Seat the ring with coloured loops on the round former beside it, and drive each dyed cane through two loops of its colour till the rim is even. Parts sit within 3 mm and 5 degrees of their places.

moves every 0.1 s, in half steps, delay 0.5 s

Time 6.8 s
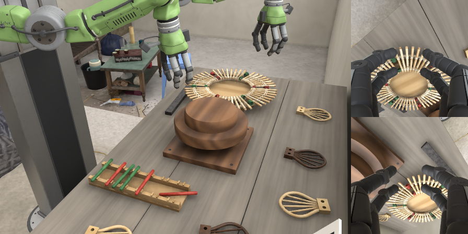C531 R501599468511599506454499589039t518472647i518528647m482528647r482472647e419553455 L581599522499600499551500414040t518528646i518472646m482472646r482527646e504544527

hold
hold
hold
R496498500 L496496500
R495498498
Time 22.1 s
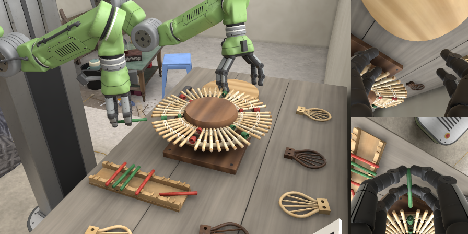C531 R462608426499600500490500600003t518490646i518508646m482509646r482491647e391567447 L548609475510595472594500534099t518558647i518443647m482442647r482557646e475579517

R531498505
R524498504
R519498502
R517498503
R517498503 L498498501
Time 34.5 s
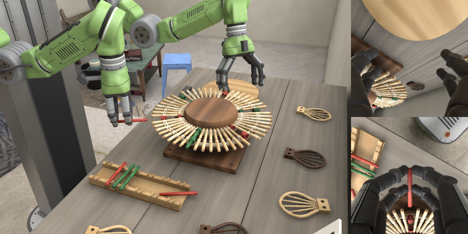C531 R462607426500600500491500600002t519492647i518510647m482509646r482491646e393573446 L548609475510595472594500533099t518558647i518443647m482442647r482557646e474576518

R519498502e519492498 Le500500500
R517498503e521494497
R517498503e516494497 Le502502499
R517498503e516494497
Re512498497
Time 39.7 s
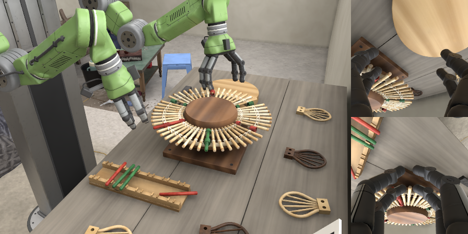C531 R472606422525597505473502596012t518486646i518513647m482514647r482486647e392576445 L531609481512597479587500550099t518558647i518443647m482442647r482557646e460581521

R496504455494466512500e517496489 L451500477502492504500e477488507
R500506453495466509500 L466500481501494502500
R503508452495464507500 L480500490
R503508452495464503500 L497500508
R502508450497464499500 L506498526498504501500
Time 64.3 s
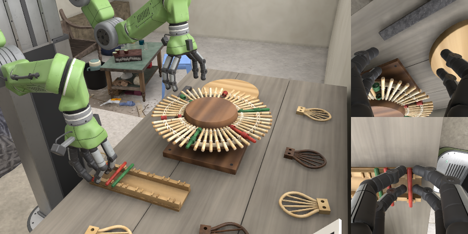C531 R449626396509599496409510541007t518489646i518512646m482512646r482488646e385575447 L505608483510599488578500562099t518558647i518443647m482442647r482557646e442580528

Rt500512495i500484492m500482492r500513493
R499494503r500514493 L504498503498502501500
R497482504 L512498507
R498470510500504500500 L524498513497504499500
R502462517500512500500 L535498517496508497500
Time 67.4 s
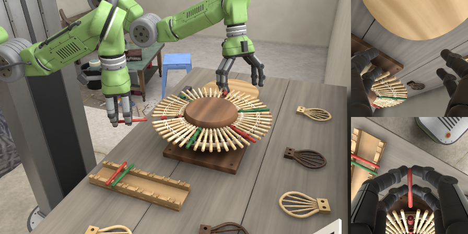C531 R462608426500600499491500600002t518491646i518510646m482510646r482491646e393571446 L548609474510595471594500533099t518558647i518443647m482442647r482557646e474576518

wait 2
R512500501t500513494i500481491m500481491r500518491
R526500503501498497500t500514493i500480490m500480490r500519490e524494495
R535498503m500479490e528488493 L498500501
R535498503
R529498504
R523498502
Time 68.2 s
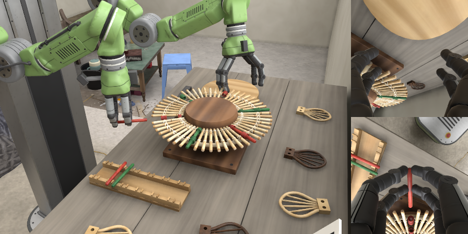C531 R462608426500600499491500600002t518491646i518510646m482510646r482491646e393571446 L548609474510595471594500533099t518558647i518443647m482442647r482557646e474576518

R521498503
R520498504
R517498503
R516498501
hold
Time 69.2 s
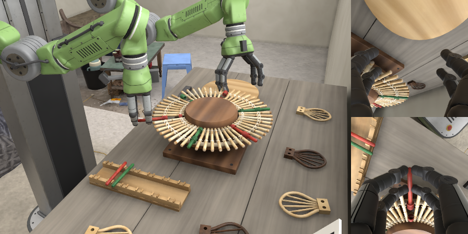C531 R475608427500600500490500600002t519492646i518510646m482510646r482492646e404569444 L548609474510595471594500533099t518558647i518443647m482442647r482557646e473575518

R496496500501500493500t500499500i500501500m500501500r500499500
R491496500501500484500t500499500i500501500m500501500r500499500
R485496501503500474500t500498499i500502499m500502499r500498499
R479496499504500467500t500497499i500502499m500502499r500498499
R475496499502500463500t500496500i500504500m500503500r500497500
R472496502502500463500i500502500m500503500r500497500
R473496513504500462500t500498501i500502501r500497501
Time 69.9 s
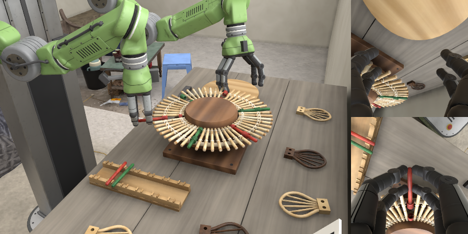C531 R475608427504600500490500600006t519490646i518512647m482511647r482490646e401572445 L548609474510595471594501533099t518558647i518443647m482442647r482557646e473575518

R477496522503500465500t500498500i500501500m500502500
R489496519503500479500
R503498510r500499500
R512500503r500499500
R518500500
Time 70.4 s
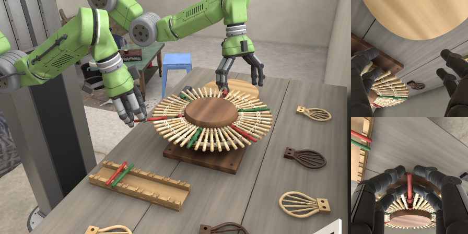C531 R471607428535594503490500600013t519486646i518515646m482514646r482487646e381582450 L548609474510595471594501533099t518558647i518443647m482442647r482557646e473575518

R521498501
R521498501
R528496502t499499501
R530498503
R533498504t498498502
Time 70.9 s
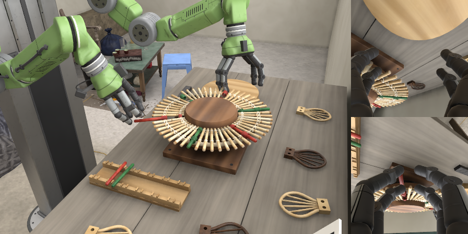C531 R471606431547588505490500600015t519484646i518516646m482516646r482485646e376583451 L548609474510595471594501533099t518558647i518443647m482442647r482557646e473575518

R531498505t498497502
R530498503t497497502
R530498503
R531498505t497497501
R532498507
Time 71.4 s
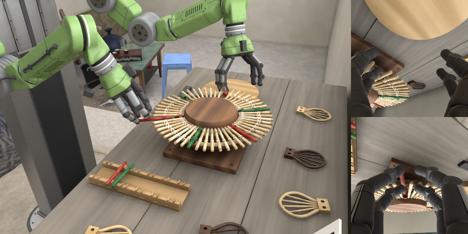C531 R476606431547588504491500600014t520486646i518516646m482516646r482485646e382583449 L547609474510595471594500533099t518558647i518443647m482442647r482557646e473575518

R522500505
Rr500499501
R517500503r500498501
Rt497496502
R515500504t496496502
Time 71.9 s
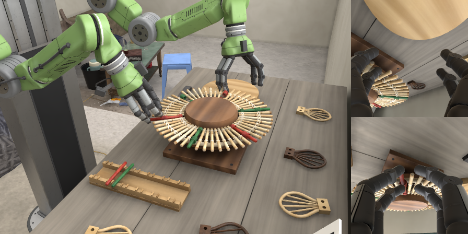C531 R483606431546589504491500600015t519485647i518516646m482516646r482485646e387583448 L548609474510595471594500533099t518558647i518443647m482442647r482557646e474575518

R502500504
R486498502t498499501i500499500m500498500r500500501 L502502504
R471498494499496503500t500504499i500495499m500496499r500505499 L493502512503496501500
R456498483497494508500t501510496i500489496m500489496r500512495 L479502521504490503500
R455498475495488518500t501513495i500484494m500485494r500517493 L456498524505486502500
R462498467492482526500t501498501i500503502m500503502r500497502 L435496522505482502500
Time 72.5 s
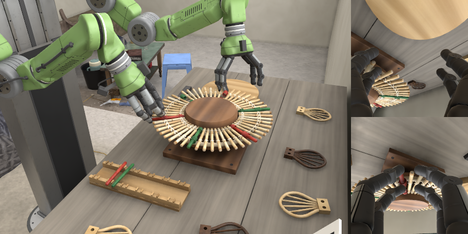C531 R483606432546589504492500600015t519485646i518516646m482516646r482485646e388583448 L547609474510595471594500533099t518558647i518443647m482442647r482557646e473575518

R472498465493478528500r500492504 L426496516508482503500
R481500465493476528500i500508503r500492503 L423498511510482506500
R484502463493474528500m500503501 L423498502510482506500
R486502462492472526500 L421498494510482506500
R487502460492470524500 L420498486508484507500
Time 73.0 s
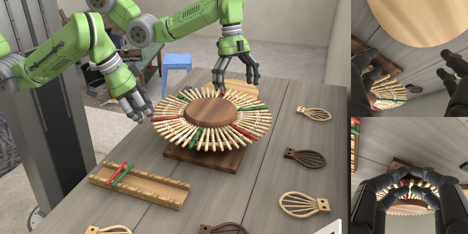C531 R475606428537593505484501599000t518493644i518505643m482507643r482494643e387581448 L542609479511596474591500541099t518558647i518443647m482442647r482557646e466578520

R488504457492468520500 L423498479505486506500
R487506455494466514500 L435500476504490505500
R489506454494464512500 L449500478504492503500
R492508451494464505500 L464498482501494502500
R491510449496464502500 L480500490
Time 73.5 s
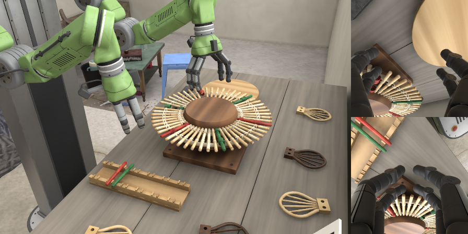C531 R469606418514599505463500593012t519486647i518514647m482514647r482486647e395574444 L523609480511598483583500555099t518558647i518443647m482442647r482557646e454580523

R491512449498464501500 L497500508
R494512450499464503500 L509498527500504500500
R496514460506472513500 L498494541
R499510470513480523500 L483492544
R499508476518486527500 L487494528
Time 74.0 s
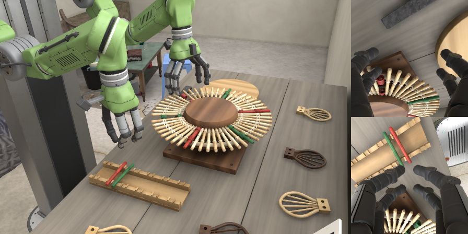C531 R466609404500600501433499574012t519486647i518514647m482514647r482486647e401567438 L507609474510599488577500564099t518558647i518443647m482443647r482557646e446580524

R501510479518490529500
R501512484516492528500 L498498501
R498512487511492523500
R497510493508492516500
R497510499504494509500
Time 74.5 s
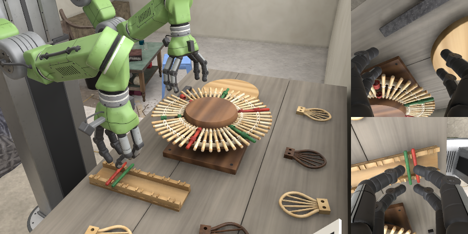C531 R465612393487599508417485553012t519486647i518514647m482514647r482486647e411559429 L505607482510599488578500562099t518558647i518443647m482442647r482557646e442580528

Re512488492
R498500501500500500500
hold
hold
hold
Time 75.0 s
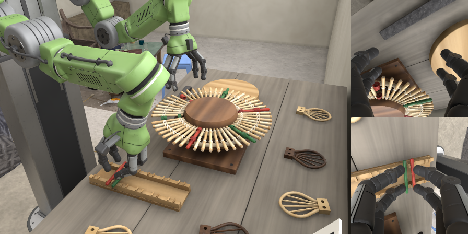C531 R465615389466592518419461544012t519486647i518514647m482514647r482486647e422552422 L505607482509599488578500562099t518558647i518443647m482442647r482557646e441579528

hold
L499500503
R499498503 L499502503
hold
hold
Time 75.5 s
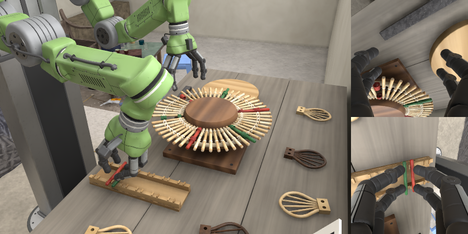C531 R464616389464591519419460542012t519486647i518514647m482514647r482486647e423551421 L505607483509599488578500562099t518558647i518443647m482442647r482557646e441579528

hold
R496514502504498509500
R495530503508496516500
R496536502506496513500
R498534501
R499524503
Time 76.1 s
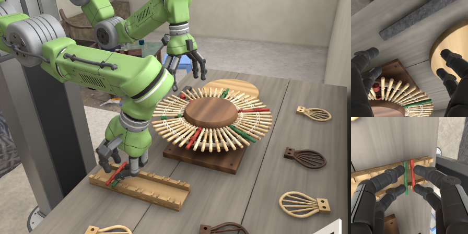C531 R465616389464592518419460543012t519486647i518514647m482514647r482486647e423551421 L505608483509599488578500562099t518558647i518443647m482442647r482557646e441580528

R496516502
R496510502
Rt500503500i500497500m500497500r500503500
R498500501t500505500i500495500m500494500r500505500
R496498502t500505500i500495500r500505500
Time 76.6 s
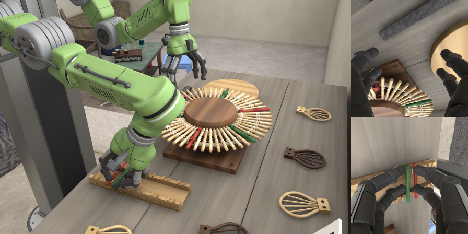C531 R464623389456587522422451539012t519486647i518514647m482514647r482486647e429552418 L506608483509599488578500562099t518558647i518443647m482442647r482557646e441580528

Rt500505500i500495500m500494500r500506500
Rt500502499i500496498m500496498r500504498 L499498503
R498494501498500496500t500506497i500490495m500490495r500510495 L502498504498502501500
R500488500497500493500t500510495i500485492m500485492r500515492 L507498505
R501484502493500486500t500511494i500484492m500484492r500516492 L514496511499502498500
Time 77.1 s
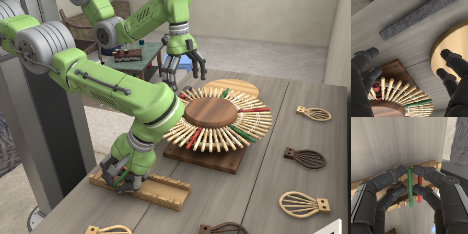C531 R464626390456587521422451539006t519489647i518511647m482511647r482489647e428554418 L505608483509599488578500562099t518558647i518443647m482442647r482557646e441580528

R498484505490500480500i500485493 L517496516499504498500
R496484506488500475500t500510495r500515493 L519494520497504499500
R496484506485500469500 L521494521496504497500
R497484508484502468500 L522494523496506497500
R498484510485504469500e440528538 L521494525496506497500
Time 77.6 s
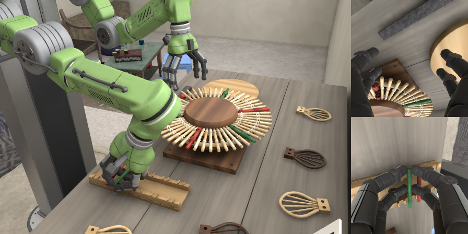C531 R464624390460590519420455540003t519491646i518509646m482509646r482490646e425555421 L507607484509599487579501561099t518558647i518443647m482442647r482557646e442579528

R497480512484510472500 L519494526496506497500
R496476520487518477500 L518494527496506497500
R497472530494526487500 L518494527496506497500
R499472538500532500500 L518494527496506497500
R499476540503534507500 L518494527496506495500
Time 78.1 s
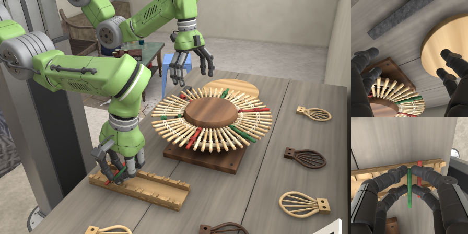C531 R464621391486599507412484545002t519491646i518509646m482509646r482490646e408564431 L513606489510598484582502558099t518558647i518443647m482442647r482557646e444579528

R499480538504534509500 L516496528496506495500
R496484538503534510500 L515496531496508497500
R494486538503534510500 L515494531496508497500
R495488540502536508500 L514492529496506497500
R493490541501536506500 L512494530496506497500
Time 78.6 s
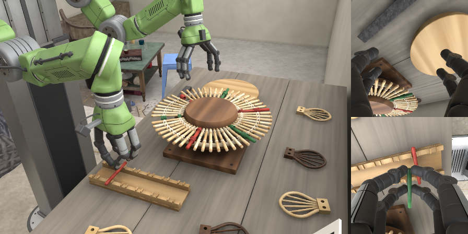C531 R464614398498600501423498564002t519491646i518509646m482509646r482490646e401566438 L518605496511597479585502553099t518558647i518443647m482442647r482557646e446578529

R493488541499534503500 L512494530496506497500
R493490541497534499500 L512494530496506497500
R492492544496536495500 L512494530496504497500
R491494546495534494500 L512494530498504496500
R492494544495530494500 L509494527498504496500
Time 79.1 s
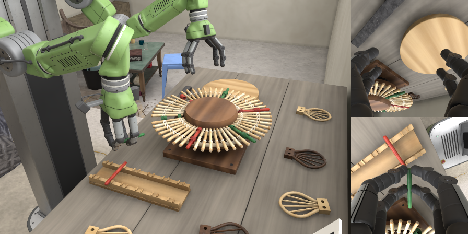C531 R464610408492600504446492584002t519491646i518509646m482509646r482490646e402564439 L522604503511596475588502547099t518558647i518443647m482442647r482557646e447578530

R493496537497524493500 L506496522
R495498527497516493500 L505496515499502498500
R496498520497510495500 L503496510
R496500511499506498500
hold
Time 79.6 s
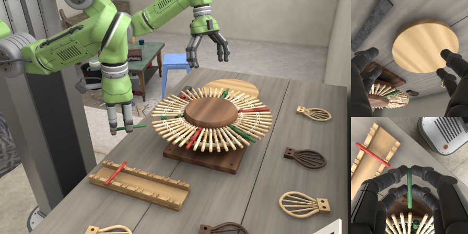C531 R462608421496600502479497598002t519491646i518509646m482509646r482490646e395568445 L527602512512595471591501542099t518558647i518443647m482442647r482557646e450577531

L498500501
hold
hold
hold
L497498499
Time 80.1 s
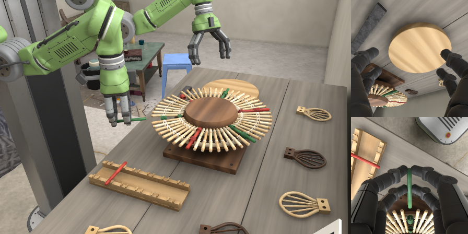C531 R462607426500600500491500600002t519491646i518509646m482509646r482490646e392571447 L528602515513595470591500541099t518558647i518443647m482442647r482557646e450576532

hold
L497496499
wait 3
R514500502500498500500t500513494i500481491m500481490r500519490
R530502503t500514494m500480490r500520490
R537500502i500480490
R535498503r500520490
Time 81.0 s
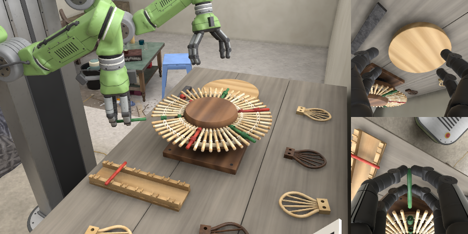C531 R462607426500600500491500600002t519491646i518509646m482509646r482490646e392571447 L528602515513595470591500541099t518558647i518443647m482442647r482557646e450576532

R529498504
R521498503
R520498504
R520498504
R517498503
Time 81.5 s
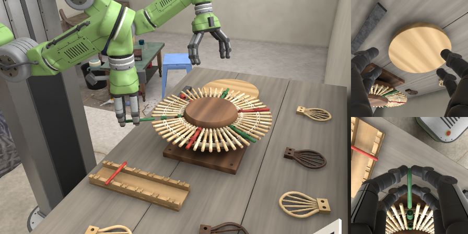C531 R469608427499600500490500600002t519491646i518509646m482509646r482491646e399571445 L528602515513595470591500541099t518558647i518443647m482442647r482557646e450576532

R516498501
hold
hold
hold
hold
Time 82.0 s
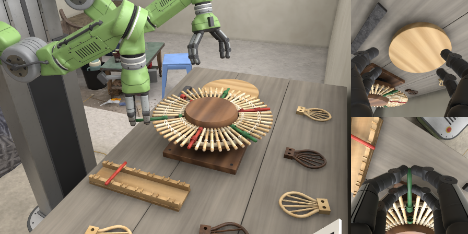C531 R474608428499600500490500600002t519491646i518509646m482509646r482491646e404570444 L527601515513595470591500541099t518558647i518443647m482442647r482557646e450576532

R501498502t500507497i500490496m500489496r500511496
R498498501501498497500t501500500i500499500m500499500r500501500
R496496500500498491500t500499500i500501500m500501500r500499500
R491496500501500484500t500498500i500501500m500501500r500499500e467516505 L498500501
R484496499503500474500i500502499m500502499r500499499e448526507
R479494499504500467500t500498499i500502499m500502499r500498499
